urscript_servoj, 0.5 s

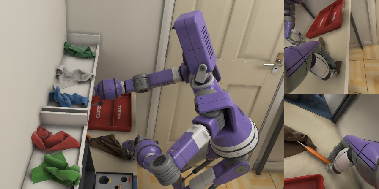R joints 90 10 -40 28 73 -59 -63, 679 -102 23, 2 3 -100, 52 85 4, 7, tips 16 34 125, 21 57 126, 5 57 125, -12 52 121. L joints 99 50 -110 121 34 -35 38, 392 61 15, 1 -1 -100, -53 85 -1, 5, tips 15 -34 124, 21 -53 124, 4 -55 124, -13 -51 122. Torso joints 376. Base. Camera 472 1266 1305, -7 -80 -59, -100 1 9
servoj([1.5688, 0.1727, -0.6913, 0.4875, 1.2780, -1.0293, -1.0939]) # right
rq_move(235) # right
set_thumb([0.016, 0.034, 0.125]) # right
set_index([0.021, 0.057, 0.126]) # right
set_middle([0.005, 0.057, 0.125]) # right
set_ring([-0.012, 0.052, 0.121]) # right
servoj([1.7362, 0.8682, -1.9184, 2.1127, 0.5985, -0.6100, 0.6571]) # left
rq_move(241) # left
set_thumb([0.015, -0.034, 0.124]) # left
set_index([0.021, -0.053, 0.124]) # left
set_middle([0.004, -0.055, 0.124]) # left
set_ring([-0.013, -0.051, 0.122]) # left
set_torso([0.376])
set_base([0.000, 0.000, 0.0000])

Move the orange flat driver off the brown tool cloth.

servoj([1.6486, 0.1123, -0.6571, 0.2776, 1.3073, -0.9926, -1.1972]) # right
rq_move(255) # right
set_thumb([0.016, 0.049, 0.119]) # right
set_index([0.020, 0.047, 0.122]) # right
set_middle([0.004, 0.054, 0.124]) # right
set_ring([-0.013, 0.051, 0.121]) # right
servoj([1.7203, 0.8631, -1.9225, 2.0935, 0.5874, -0.6015, 0.6579]) # left
rq_move(238) # left
set_index([0.020, -0.055, 0.125]) # left
set_middle([0.004, -0.057, 0.125]) # left
set_base([0.000, 0.000, 0.0001])
